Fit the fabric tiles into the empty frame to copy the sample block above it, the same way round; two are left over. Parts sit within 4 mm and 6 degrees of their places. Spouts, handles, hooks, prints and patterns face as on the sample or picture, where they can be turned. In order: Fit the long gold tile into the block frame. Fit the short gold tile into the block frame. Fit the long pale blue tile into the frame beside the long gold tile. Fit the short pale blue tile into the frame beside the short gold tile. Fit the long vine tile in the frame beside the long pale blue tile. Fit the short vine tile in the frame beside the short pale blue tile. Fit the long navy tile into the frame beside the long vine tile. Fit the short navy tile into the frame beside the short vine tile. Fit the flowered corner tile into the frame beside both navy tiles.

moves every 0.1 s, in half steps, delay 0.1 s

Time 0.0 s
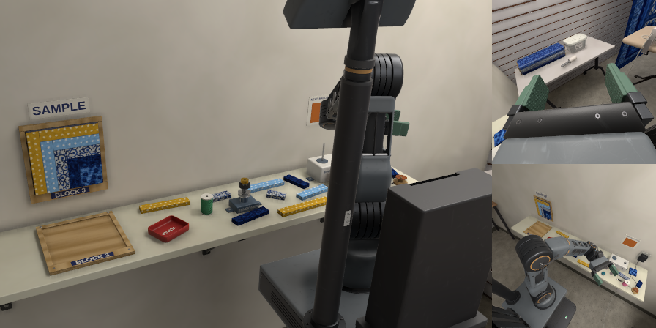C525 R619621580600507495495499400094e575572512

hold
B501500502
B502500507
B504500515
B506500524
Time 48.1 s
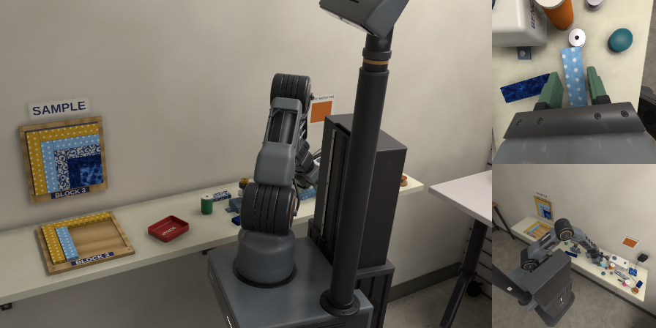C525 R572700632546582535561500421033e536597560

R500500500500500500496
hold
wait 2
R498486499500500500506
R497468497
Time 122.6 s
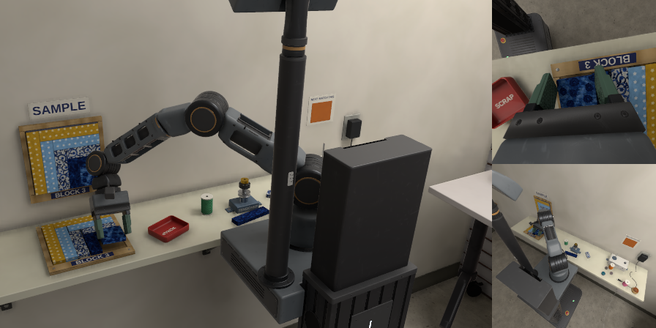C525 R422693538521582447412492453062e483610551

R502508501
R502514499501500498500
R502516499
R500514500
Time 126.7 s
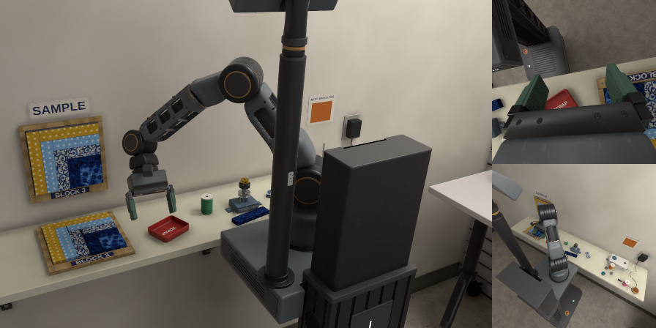C525 R450676537524581446410498456094e504587549

hold
hold
hold
hold
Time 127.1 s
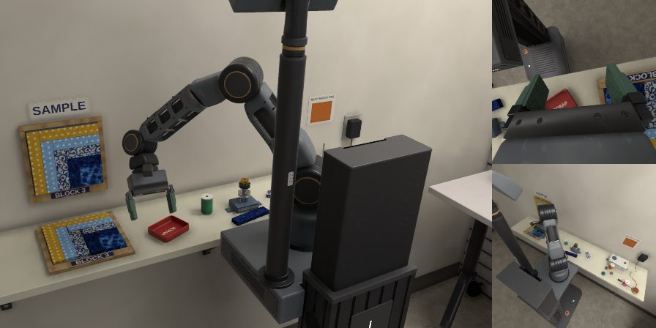C525 R450676537524581446410498456094e504587550

done
